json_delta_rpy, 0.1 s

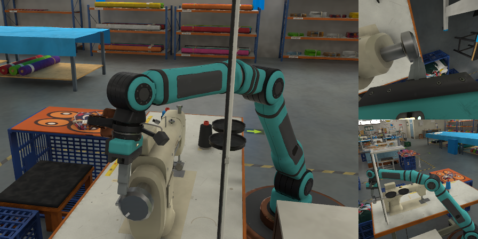R 973 170 218, 19 11 -98, 69 69 22, 0. Camera 1287 817 640, -55 -76 -33, -81 58 1

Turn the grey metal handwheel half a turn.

{"arm": {"position": {"x": 2.5, "y": -2.1, "z": -3.8}}}
